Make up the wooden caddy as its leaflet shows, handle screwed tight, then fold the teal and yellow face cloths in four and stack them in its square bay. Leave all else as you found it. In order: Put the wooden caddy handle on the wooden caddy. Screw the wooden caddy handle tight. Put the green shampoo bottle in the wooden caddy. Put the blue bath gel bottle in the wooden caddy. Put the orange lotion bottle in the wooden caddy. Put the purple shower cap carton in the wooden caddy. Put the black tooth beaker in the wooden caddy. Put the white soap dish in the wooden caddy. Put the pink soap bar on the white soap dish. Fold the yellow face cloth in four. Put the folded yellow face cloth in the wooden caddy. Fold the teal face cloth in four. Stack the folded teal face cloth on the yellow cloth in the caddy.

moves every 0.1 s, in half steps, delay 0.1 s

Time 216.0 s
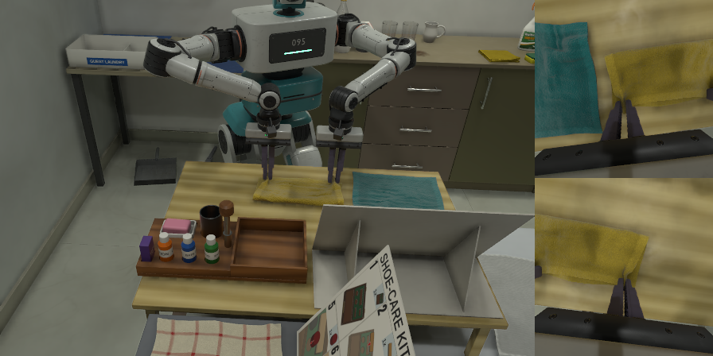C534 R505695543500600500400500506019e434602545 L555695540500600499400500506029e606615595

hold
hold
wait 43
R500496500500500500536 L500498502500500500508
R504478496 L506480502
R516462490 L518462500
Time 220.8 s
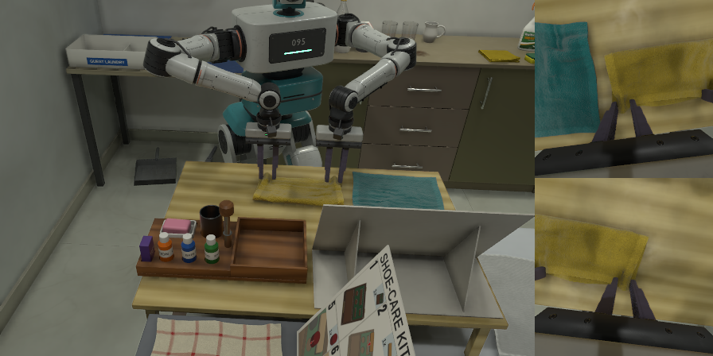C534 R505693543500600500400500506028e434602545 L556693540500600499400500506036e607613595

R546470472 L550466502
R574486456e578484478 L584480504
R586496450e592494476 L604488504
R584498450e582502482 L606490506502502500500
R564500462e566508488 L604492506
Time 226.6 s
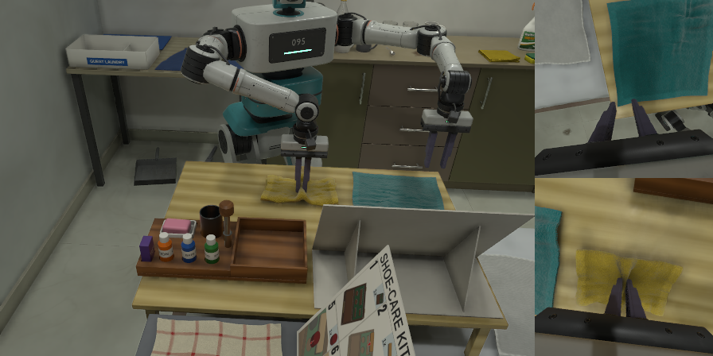C534 R530696528500600499400500506009e460604539 L631683544500600500400500508036e635611619

R498462500
R498440498500502500500
R498426494498506498500e488460510
R496418488496514496500
R492418480492522494500
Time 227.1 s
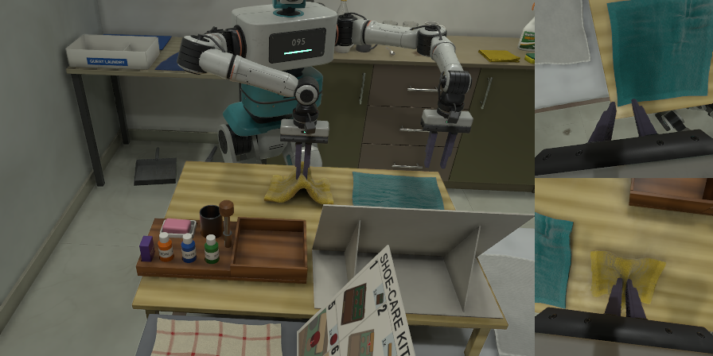C534 R529680527501600497401502511009e456596541 L631683544500600500400500508036e635611619

R488426472490528490500
R486436468488532488500
R484444464488532488500
R482450462486532490500
R480460458486532490500
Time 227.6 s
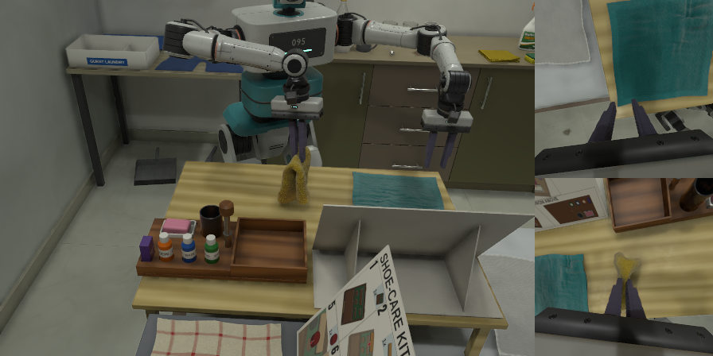C534 R526663519509599486408513536009e448590544 L631683544500600500400500508036e635611619

R478468456488532488500e472486514
R476474450488534488500
R476480448486534488500
R474482448486534488500
R472482448486534488500
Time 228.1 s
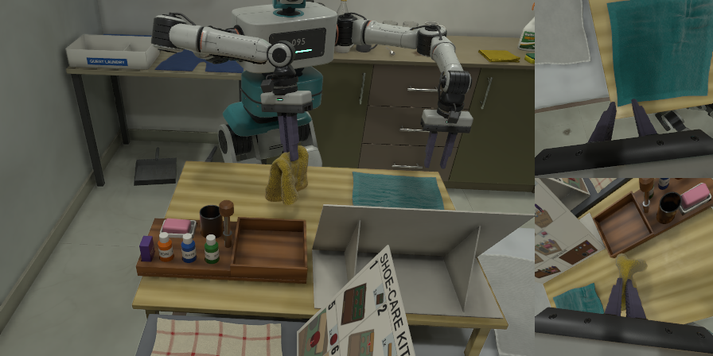C534 R519655504512594469428530562009e439587548 L631683544500600500400500508036e635611619

R474482448486532488500
R474482448486532490500
R472484446486534490500
R472486442486534488500
R476490432486532488500e500500500
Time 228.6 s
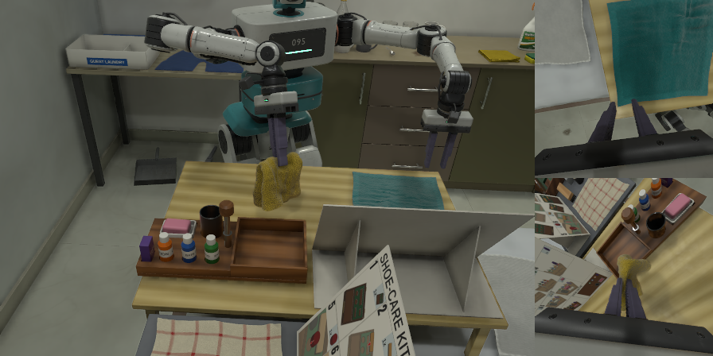C534 R511650489510588454454545576009e435588549 L631683544500600500400500508036e635611619

R480496422486532488500e512500494
R484502416488530490500
R486510416488526490500
R492514418488524492500
R494514420490522492500
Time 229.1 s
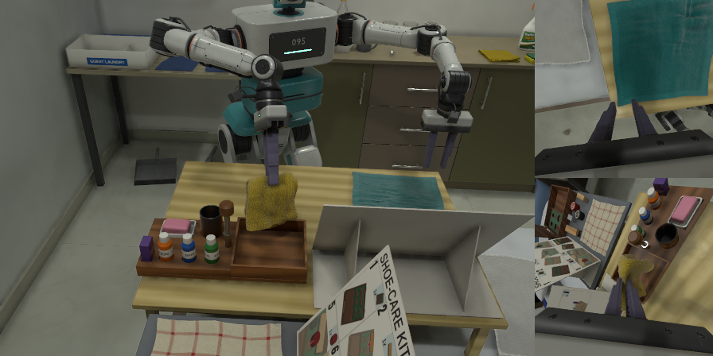C534 R507652466504582443480556580009e441590545 L631683544500600500400500508036e635611619

R496516422492518492500
R496516422490518492500
R498516422490518494500
R498518426492518494500
R500524446498516494500
